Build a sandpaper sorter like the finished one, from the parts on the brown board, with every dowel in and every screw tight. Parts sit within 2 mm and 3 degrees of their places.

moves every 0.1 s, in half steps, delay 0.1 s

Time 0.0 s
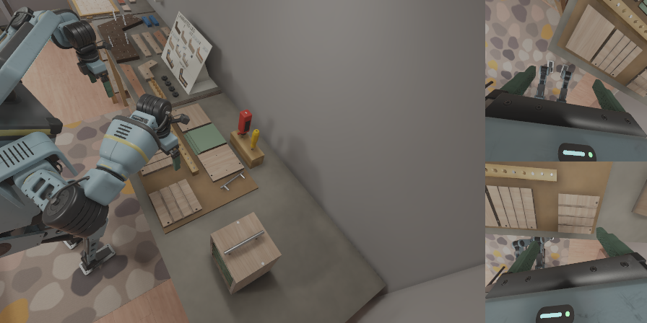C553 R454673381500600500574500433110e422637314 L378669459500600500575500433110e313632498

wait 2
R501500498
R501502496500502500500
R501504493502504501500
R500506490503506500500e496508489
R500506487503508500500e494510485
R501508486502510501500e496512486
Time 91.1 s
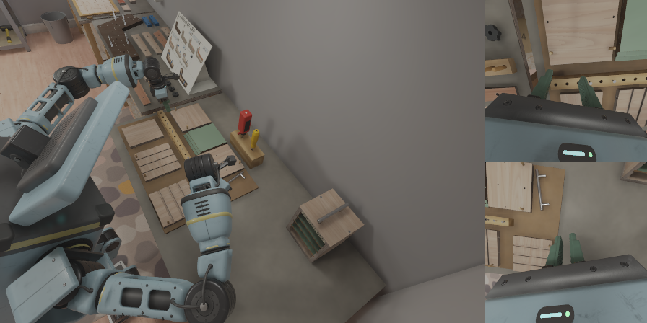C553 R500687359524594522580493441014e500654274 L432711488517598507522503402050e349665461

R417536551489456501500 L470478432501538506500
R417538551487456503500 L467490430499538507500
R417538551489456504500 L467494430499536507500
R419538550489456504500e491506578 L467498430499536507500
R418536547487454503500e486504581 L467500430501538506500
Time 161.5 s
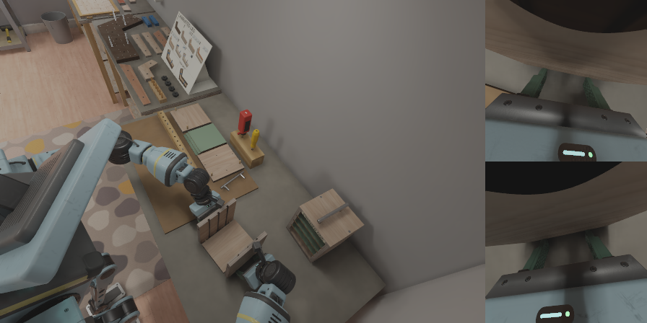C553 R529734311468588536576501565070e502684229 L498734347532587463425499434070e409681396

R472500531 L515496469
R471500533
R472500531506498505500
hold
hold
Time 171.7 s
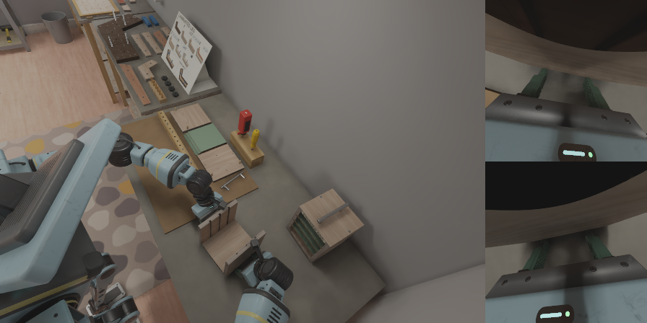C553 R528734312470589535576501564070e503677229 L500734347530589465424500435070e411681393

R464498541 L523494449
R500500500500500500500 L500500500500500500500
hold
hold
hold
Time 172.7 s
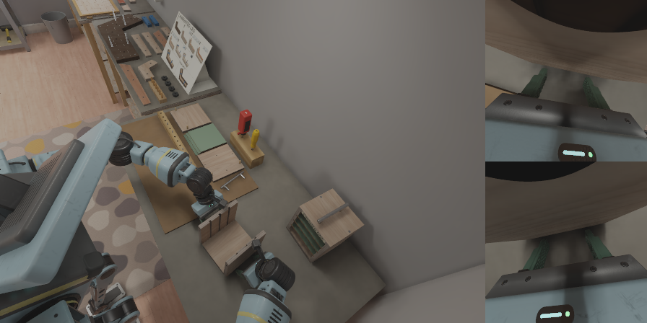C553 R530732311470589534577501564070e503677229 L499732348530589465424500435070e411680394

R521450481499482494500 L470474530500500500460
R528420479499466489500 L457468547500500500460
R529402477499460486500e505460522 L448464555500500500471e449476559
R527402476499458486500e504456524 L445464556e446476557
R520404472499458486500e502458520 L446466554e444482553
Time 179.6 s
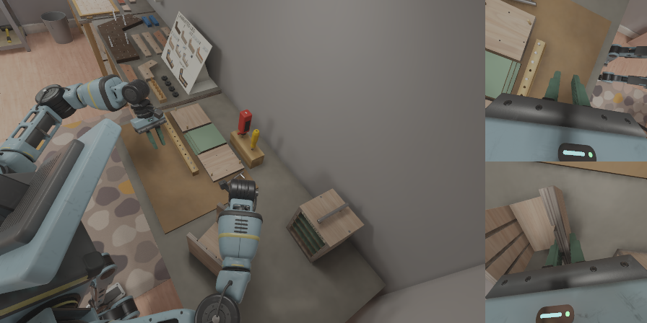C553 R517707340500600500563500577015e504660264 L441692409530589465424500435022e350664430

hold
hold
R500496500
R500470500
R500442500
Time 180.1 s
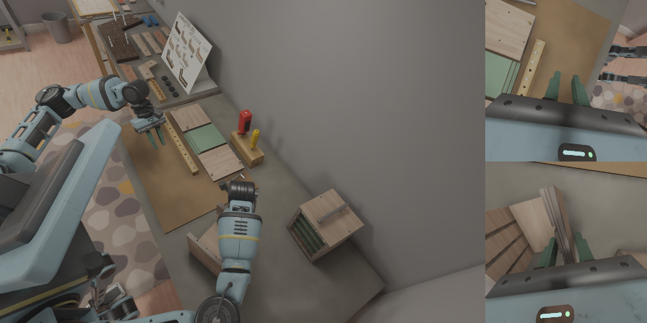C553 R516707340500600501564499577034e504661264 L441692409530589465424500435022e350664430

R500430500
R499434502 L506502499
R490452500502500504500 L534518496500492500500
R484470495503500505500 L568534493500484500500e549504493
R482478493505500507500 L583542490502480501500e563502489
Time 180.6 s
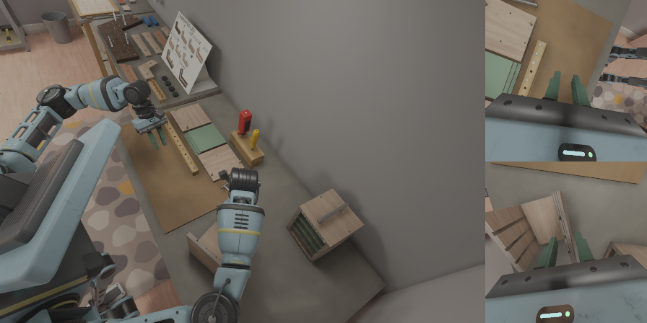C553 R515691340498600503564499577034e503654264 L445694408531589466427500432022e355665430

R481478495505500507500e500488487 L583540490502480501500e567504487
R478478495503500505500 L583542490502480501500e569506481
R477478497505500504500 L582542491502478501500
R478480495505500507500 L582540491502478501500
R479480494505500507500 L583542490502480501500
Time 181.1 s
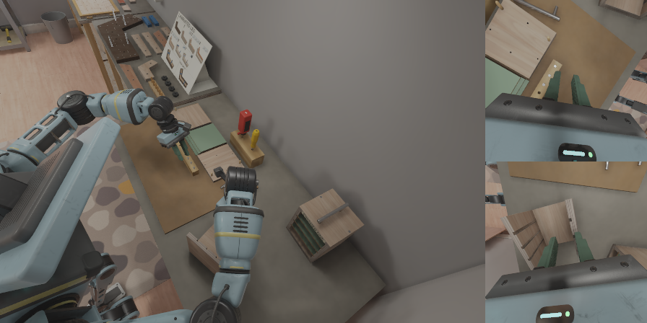C553 R510685339494600507564499577034e503652262 L466704406535590473440499420022e370666426

R478476495505500507500 L584542491501480498500
R478478495505500507500 L579542492500480500500
R481480495505500507500 L569542491502482501500
R484482495503500505500 L558542493503484500500
R488488498 L537530496501488498500
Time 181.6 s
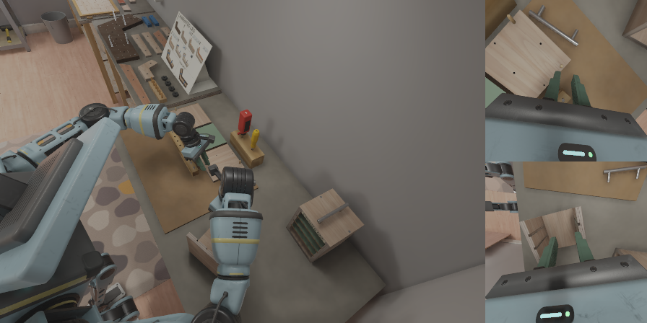C553 R504680337488599511564499577034e503651259 L487716403538590479455499411022e389671416

R493494499502500501500 L517514501
L506504502
R500500500
hold
hold
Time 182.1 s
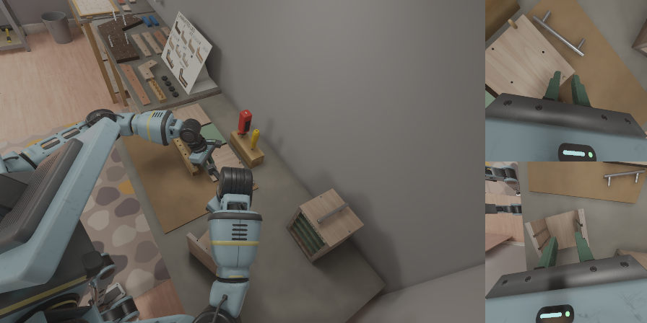C553 R502678337486598513564499577034e503651258 L492720402539590482460499408022e393673413

hold
hold
hold
L498500499
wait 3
L500520500502500501500e503500500
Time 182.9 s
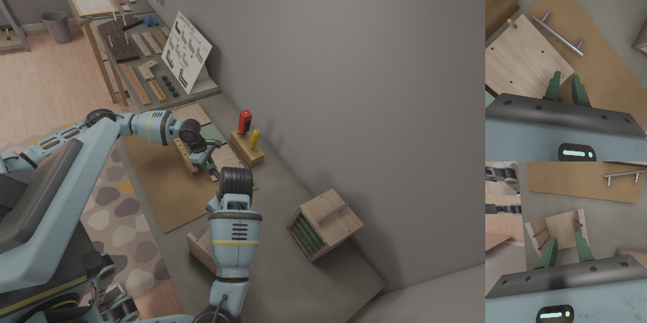C553 R502678337486598513564499577034e503651258 L492720402539590482460499408022e393673413

L500540500503500503500
L500538500
L500524500
hold
L500504500
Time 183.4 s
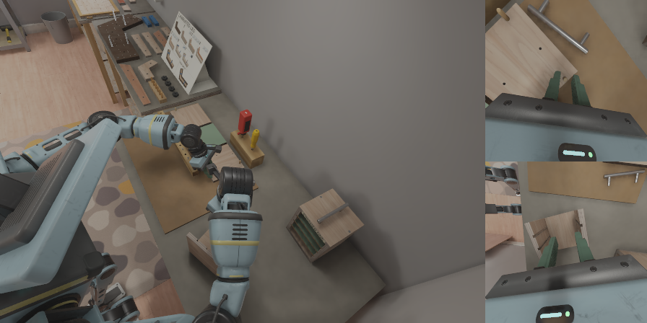C553 R502678337486598513564499577034e503651258 L492727402538591483460500408022e394675413

R500500500
L500500500500500500478
hold
hold
hold
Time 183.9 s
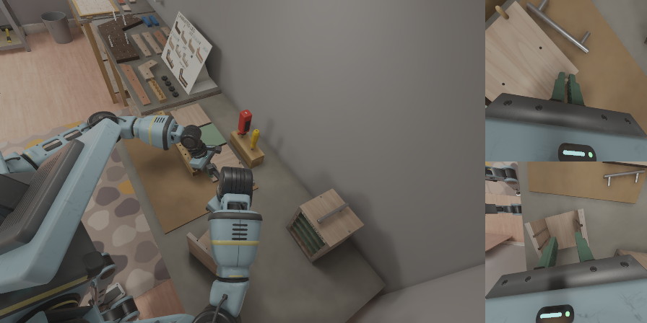C553 R502678337486598513564499577034e503651258 L492728402538591483460500408007e394675413

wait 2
L500476500
L500452500
L502438501500500500500
L500436497
L498428480e498456499
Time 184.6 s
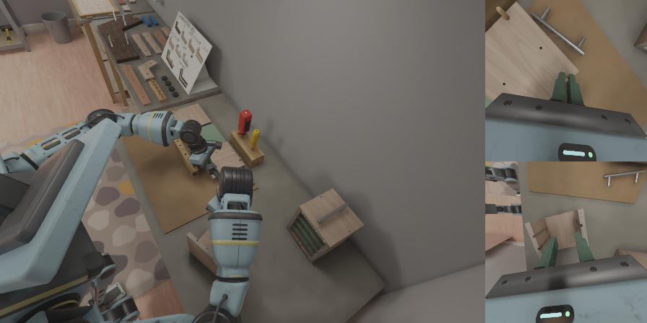C553 R502678337486598513564499577034e503651258 L492720402538591482460499408006e394672413

L495422462
L493418451
L493420451
L495418452
L494418454e504450485
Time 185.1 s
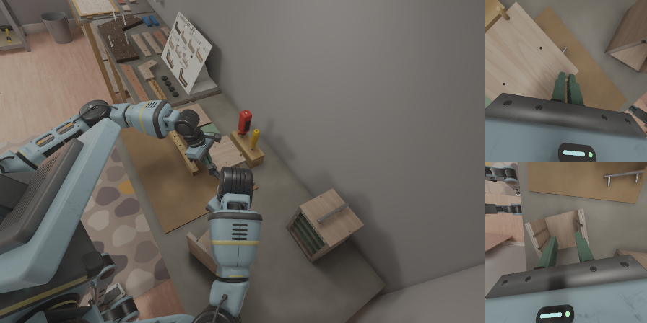C553 R502678337486598513564499577034e503651258 L491697391538591483460499408006e394658411

L493418451e501448483
L493418451501500498500
L493416451
L494424457
L496452473
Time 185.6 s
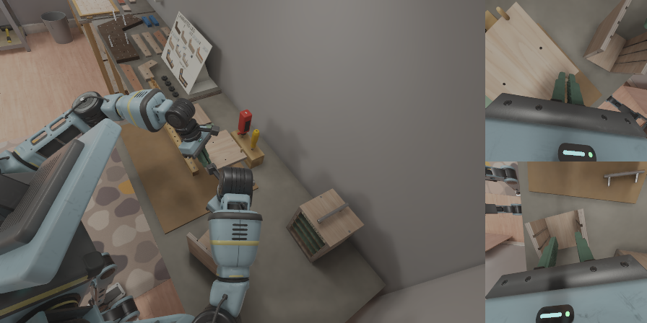C553 R502678337486598513564499577034e503651258 L489677379538591483460499408006e395648406

L499484492
hold
hold
hold
hold
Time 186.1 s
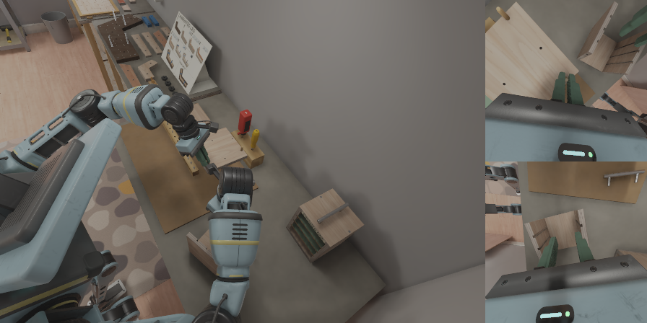C553 R502678337486598513564499577034e503651258 L488671376538591482460499409006e396645404

B503502498
B512507494
B524515488
L502502507501500498500 B536522481
B545527476
B550529474
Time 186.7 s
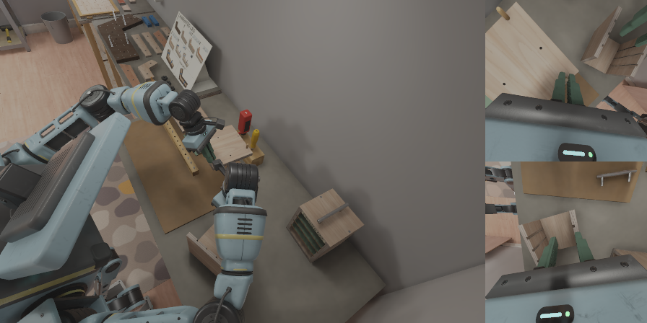C553 R509678344487598513567499574034e507651267 L496671383538591481456500410006e408645419

B550530474
B547528476
L500498497 B541524479
B531518484
B519512489
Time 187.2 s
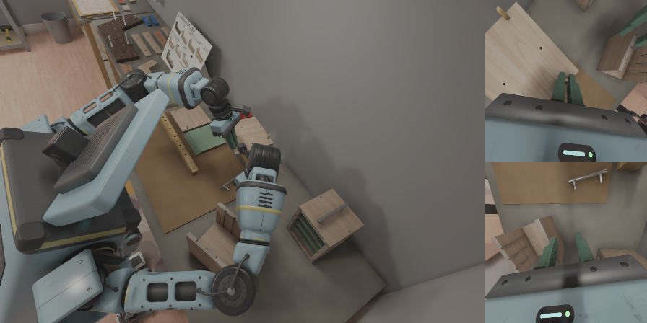C553 R523678358488598514573499568034e513651279 L514672398536591478448499414006e425645438

hold
hold
hold
L500498500
hold
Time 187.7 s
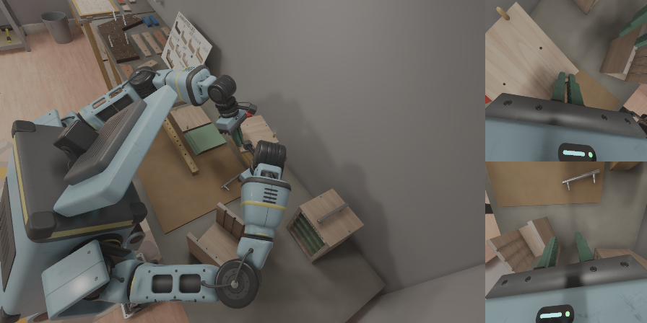C553 R525678359488598515575499567034e515651282 L517671400535591477447500415006e430645442

hold
hold
hold
hold
R498500499500502503511 L498498499
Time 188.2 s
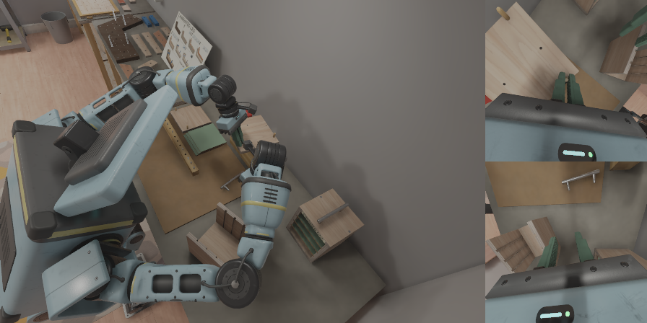C553 R526678360488598515575499567034e515651282 L517672400535591477447500415006e430645442

R496498489505518522500 L494496485501502498500
R495496481510534542500 L493494471501504498500
R495496475513542551500 L492494462501506498500
R493494477513544551500 L490496461500506500500
R494494479513544551500 L491494464500504500500
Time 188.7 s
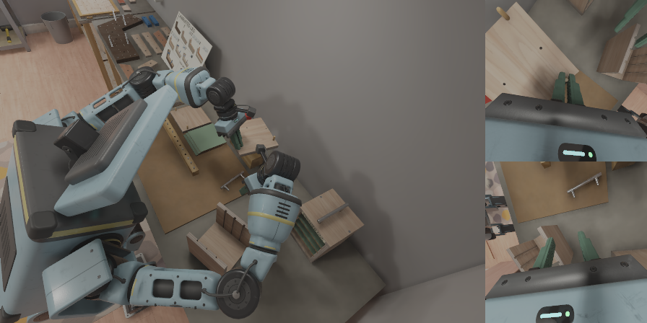C553 R524677357468591525585516550045e515656276 L516671395535591476445500417006e430645441

R495492481513542551500e493530445 L491494464503504500500
R496492479513542551500e491528441 L491494464503506500500
R499490479513542551500 L489494463501506498500
R501490480513542551500 L489494466501504498500
R501490480513542551500 L489494466500504500500
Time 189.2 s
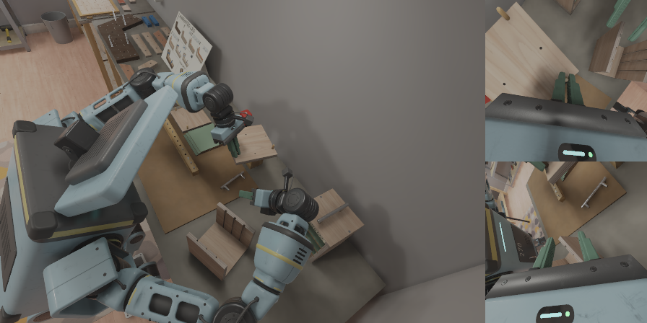C553 R524675351446565553582553519045e513665261 L513670385533591475441500419006e432644438

R502490478513542551500 L491494464500506500500
R505490478513542551500 L491494464501506498500e502488488
R508490478513542551500 L489494463501506498500
R508492478513540551500 L489494466
R507494482510532542500 L493496474500502500500
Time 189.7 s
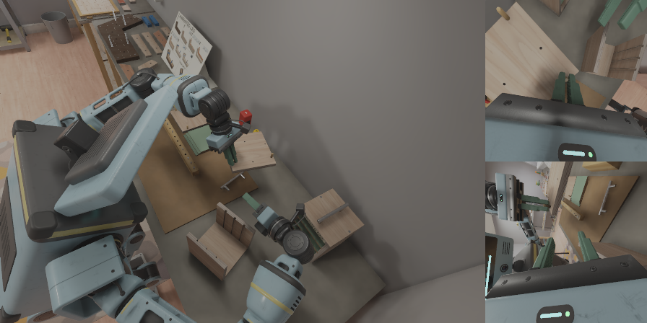C553 R525672345451527583547588499045e502674239 L510669374532591473437500423006e434641434

R506494487507524529500 L495496481501504498500
R505496491505520522500 L495496483
R505496491505518522500 L495496483501502498500
R505498491505518522500 L495496483
R506498489505518519500 L496498486500502500500
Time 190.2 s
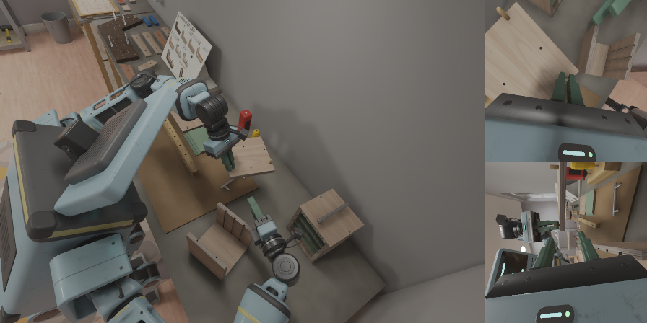C553 R526671341465511593523597497045e497677232 L508668369531591473435500424006e435641432

R504496488505516519500 L497496487
R503498490505516519500 L497496487501502498500
R505498491505516519500 L496496486
R502498501505512517500e488534496 L494498482501504498500
R495500525 L493496474
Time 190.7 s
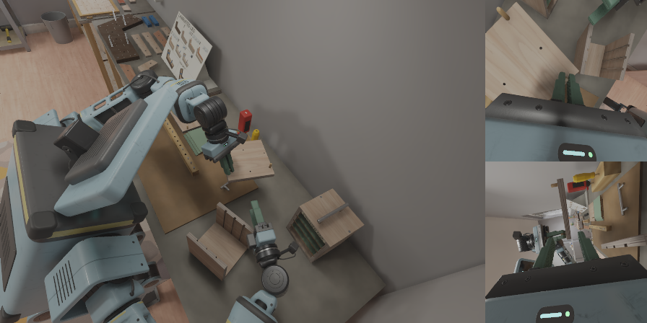C553 R528671339479501598504600499045e491683226 L507668366531591472434499425006e435641431

R492500545502502501500e520548532 L491496467501504498500
R490498551e525544539 L491494464501506498500
R490498541e519532531 L493494471
R495498519e509514515 L496496486
R499500504
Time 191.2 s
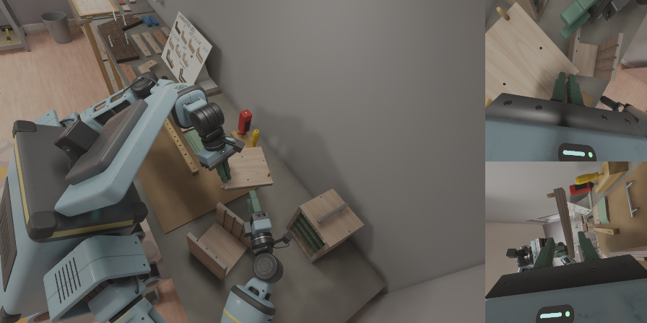C553 R526670349482499598501600501045e495694234 L505667357530591471431500428006e437639426

R500500500
hold
hold
R495502529497502503500
R490504556493504505500
R488502560
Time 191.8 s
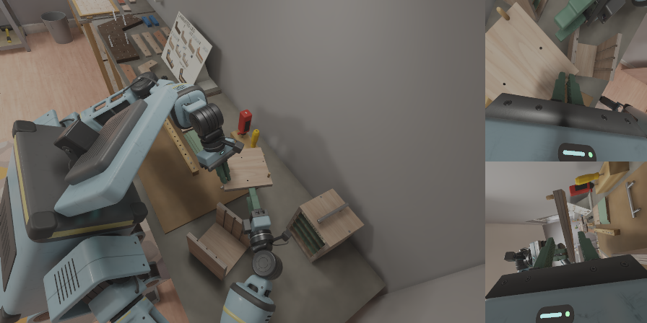C553 R525671351482500598500600500045e496694235 L505667357530591471431500428006e437639426

R489502548
R490502544
R491500539
R495500525
hold
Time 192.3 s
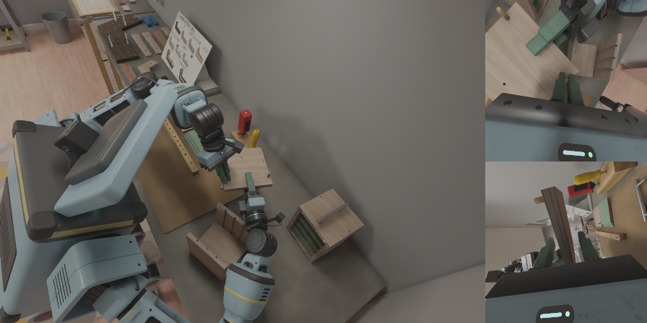C553 R523671366483502599498600498045e503696246 L505667357530591471431500428006e437639426

hold
R498500499500500500460
R498500499500500500460
R500500500500500500460
R500500500500500500472
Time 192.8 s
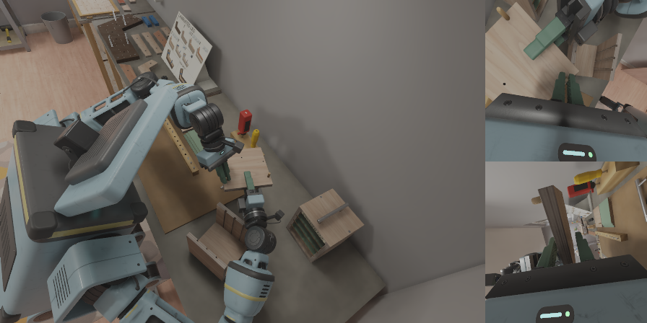C553 R523671366483502599498600498028e503696245 L505667357530591471431500428006e437639426

hold
hold
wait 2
L500498500500500500514
R500500500500500500500
hold
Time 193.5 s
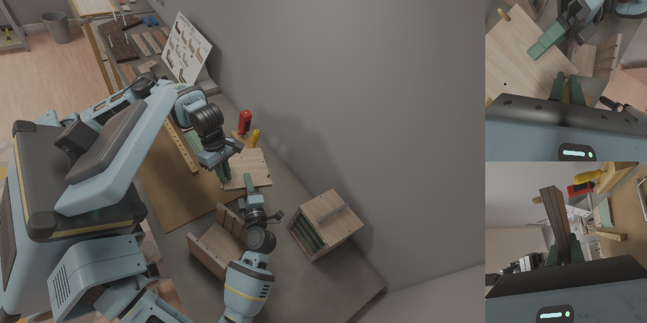C553 R523672366483502599498600497015e503696245 L505667357530591471431499428019e437640426

hold
L500484500
L500454500e494474485
R512492482494496495500 L494450521e487474500
R535482451479490485500 L485476560e480494538
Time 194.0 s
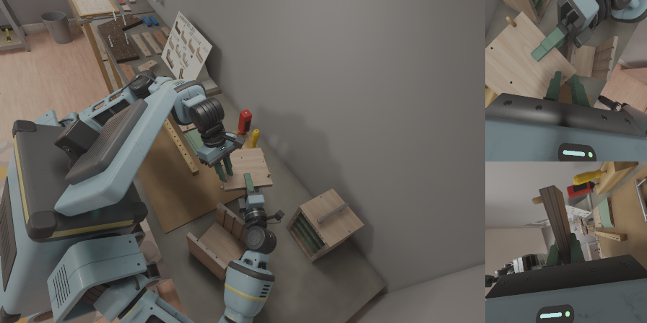C553 R523671366483503598498600497015e503696245 L505660357530591471431500428021e436637425

R551472428468488479500 L483498591e469510567
R556468422465486477500 L481504600e465514572
R557468420465486477500 L480504597e464516566
R558468418465486477500 L480502595e462514559
R558472416464486478500 L480504597e459516557
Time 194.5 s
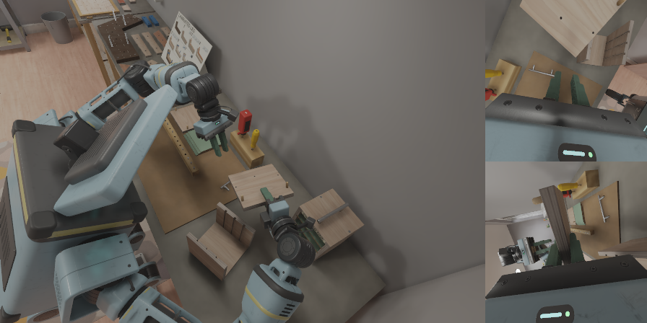C553 R537664346475537590520593468015e506684246 L500659382530591471431500428021e428638440

R557472417465486477500 L480504597
R556474414465484477500 L482502596
R555482410463484475500 L479502596
R535506412463486475500e501448506 L473518558500500500540
R503540420464486478500e484472466 L464544491500500500540
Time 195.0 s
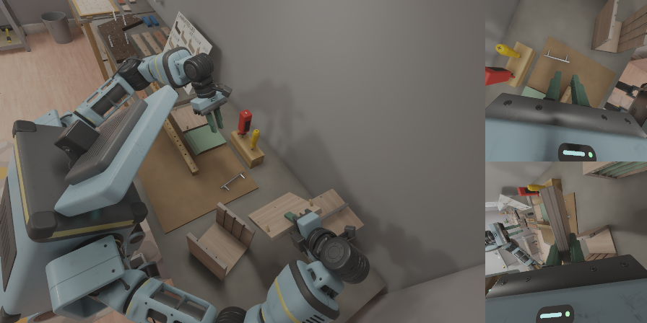C553 R551658322475570567544570444015e512670256 L495660408530591471431500428021e417644454

R476568434464486478500e476502447 L457560442498498499540e478520524
R457584460465484477500e474520446 L454564427498496499540e486520517
R445588482464484478500 L455566428498496499540e494518511
R441586491464484478500 L457566429497498497540e501518506
R442586492464484478500 L464568427497498497528e510520500
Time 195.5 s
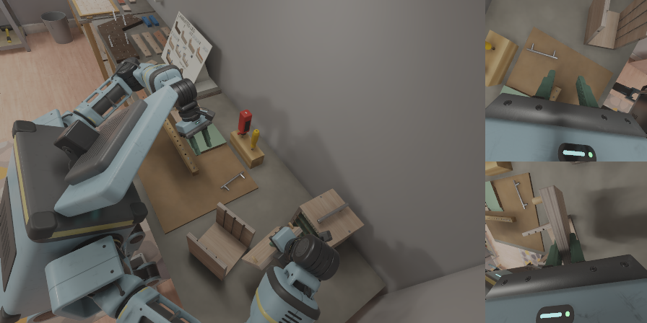C553 R541679310485592535564536433015e506669244 L483677392533590471433500426049e412649460

R442584492465484479500 L471568425497498497500e520516491
R449586493467486481500 L480568422
R462590493471488482500 L487570420497498500500
R478570495482492488500 L499570419497496497500
R490534497491496495500 L509568419
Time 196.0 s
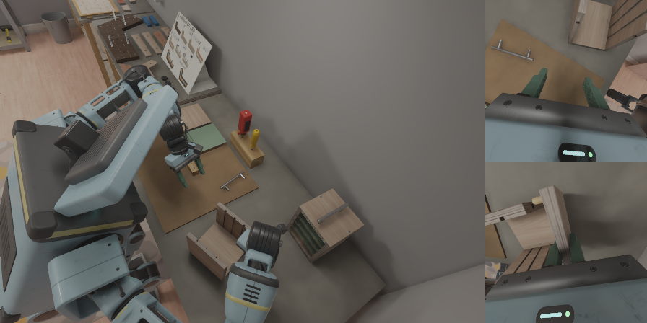C553 R529703308501600505577502436015e502674238 L477696371535589469434499425070e419654457

L516566420497498497500e558522447
Re500500500 L523566421497498497500e558524441
L526566420497498497500
L529566420497498497500
L524568432500498497500
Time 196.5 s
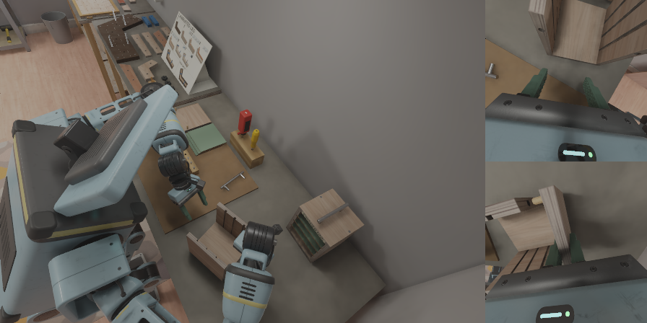C553 R528705308502600502577500436015e502675238 L482714349537587468436499423070e435661442

L517574454500498497500
L509564476e516534474
L505538491498498499500
L501516496
hold
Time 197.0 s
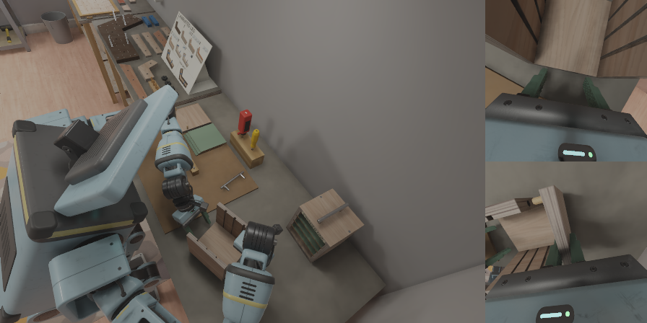C553 R528705308502600502577500436015e502675238 L486729340539586468437499422070e442671431

L500500500
hold
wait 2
R496504505 L503512500
R491508508 L504524498
R492510507499498502500 L505522497
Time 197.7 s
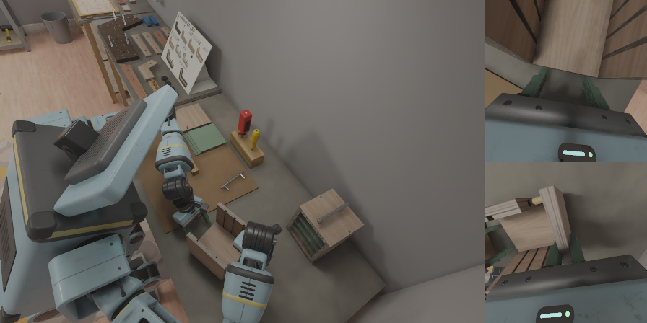C553 R528706308502600503577500436015e502675238 L486731340539586468437499422070e442672431

R496508502 L505512497
hold
R500500500 L501500498
R500500500
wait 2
R499500502
R496500502
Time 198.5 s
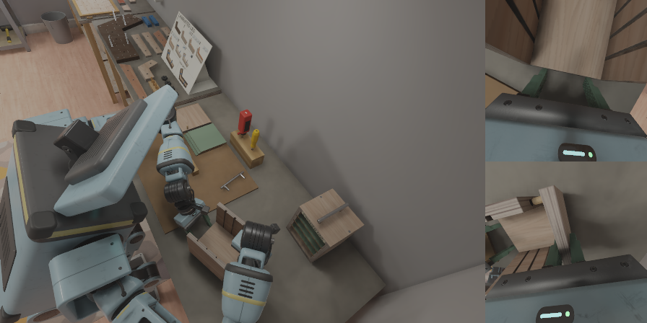C553 R527707309502600502578500437015e502676238 L487734339539586468438499422070e443674430

R495498503
R495498503
R496500505
R495500506
R492500507
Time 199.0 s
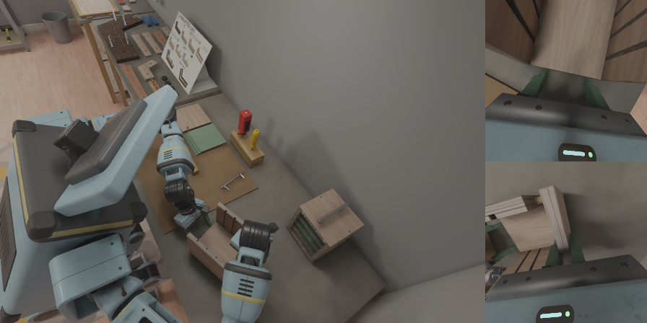C553 R526707310502600502578500437015e502676239 L487734339539586468438499422070e443674430

R489500507 L504500498
R488502508 L505500497
R488504508 L507498495
R489504507
hold
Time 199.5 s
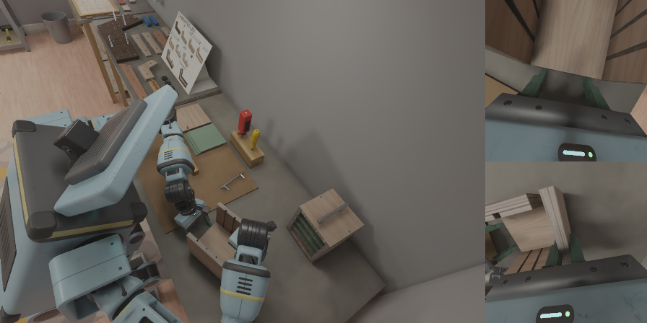C553 R525707311502600502578500437015e503676239 L487734339538587468438499422070e443674430

hold
R492506507
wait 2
R495502503 L503498497
R499500502502500501519 L500498500
R500500500 L493496505
R500494500500500500500 L487490510
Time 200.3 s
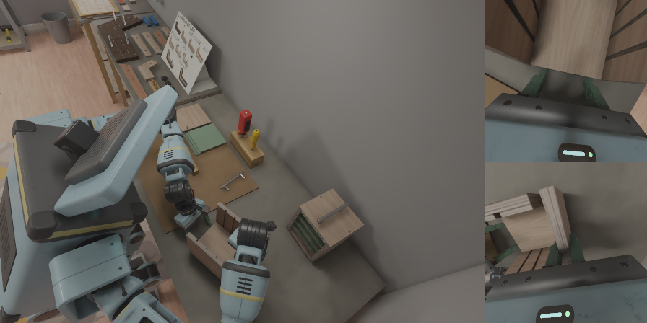C553 R524707311502600502578500437020e503676239 L487733339539587468437499422070e443674430

R500472497 L486474511
R500446497 L487462510
R498432499e510474516 L493472505
R500436500e510472516 L498488506500502500460
R504456508501500498500e509476515 L501478524506518499500e489476517
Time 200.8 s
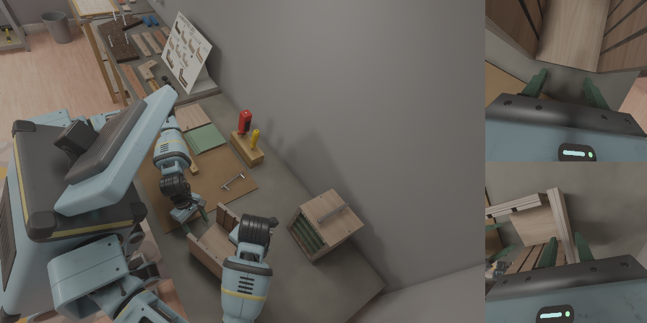C553 R524697311502600502578500437034e504673241 L484727342539586468437499422070e441671433

R506474515e507482513 L502462545513536500500e478458534
R505482519503500497500e507484511 L503470569517548501500
R506484521504500495500e507486513 L502492587520554501500
R506484521504500498500e507488511 L506504595520558501500
R506484521504500498500e508486512 L510502596520558501500
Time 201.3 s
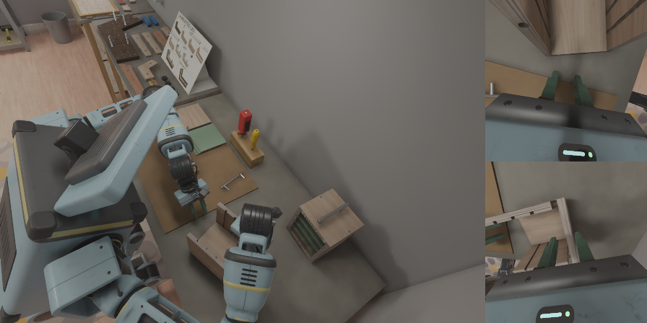C553 R526688315505600505578499437034e506667245 L484722358526591467413508452030e433664446

R508484519504500495500e507488513 L515502592522558502500
R508484519504500495500e506486512 L526502588523558500500e492500509
R508484519504500498500 L540502584521558499500
R508484519504500498500 L550502579520558501500
R506484521505500497500 L560502572523560500500
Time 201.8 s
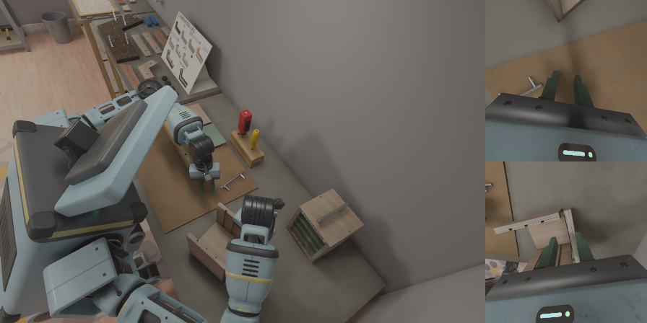C553 R527685320507599508578500437034e508664248 L491722380511596474401512500030e430665449

R505484519504500495500e504488511 L568502563523560500500
R506484518503500497500e502482510 L576500559521558499500
R508484519504500498500e502484510 L577502554521556499500
R508486519504500498500e502486510 L569510548521552499500
R505486517503500497500e504492511 L558516539517546498500
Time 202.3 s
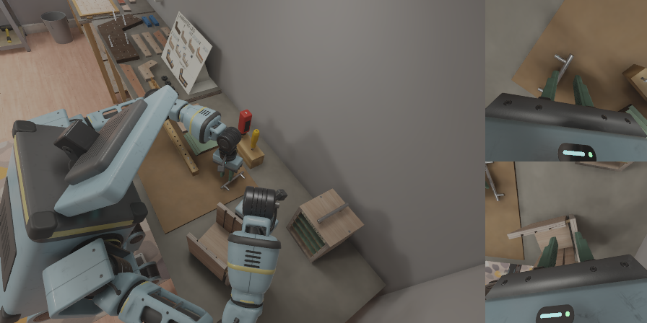C553 R529680325510599511577500437034e509661252 L509723398501599490416506553030e439666437

R502490510503500497500e504496511 L538514526511530499500
R503496505e500496503 L520506514507514498500
Re500500500 L507502503504506498500
hold
hold
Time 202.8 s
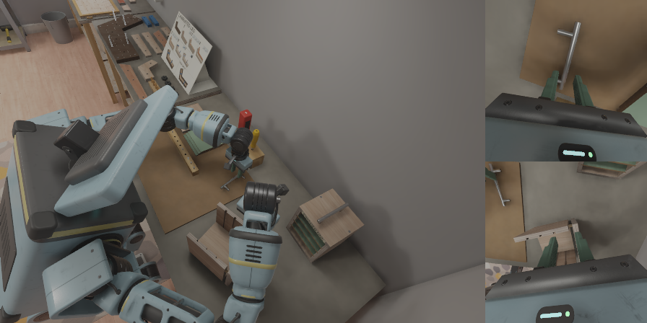C553 R530678328511598513577500437034e509659253 L518725404500600499431501572030e444667427

hold
hold
L501524498501500498500
L503546497
L500546497501502498500
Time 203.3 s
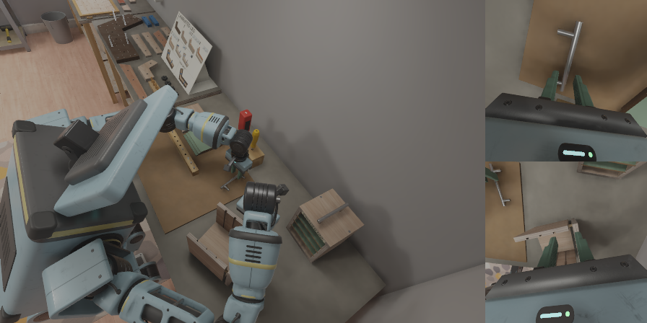C553 R530678328511598513577500437034e510660253 L518729404500600499431501572030e444668427

L501528498
L500512500500500500500
L500506500500500500470
hold
hold
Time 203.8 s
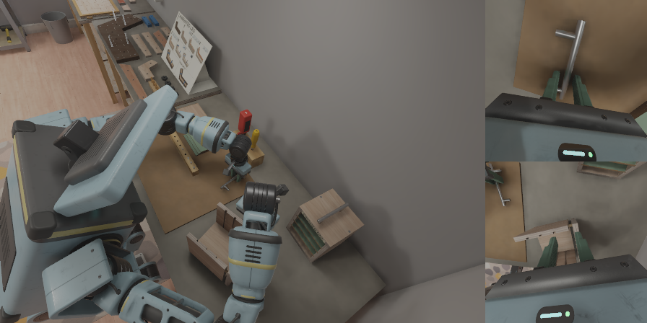C553 R530678327511598513577500437034e509660253 L518733403501600500432500573020e444672427

R500500500
hold
hold
L501482498
L501458498
L503440500e500464497
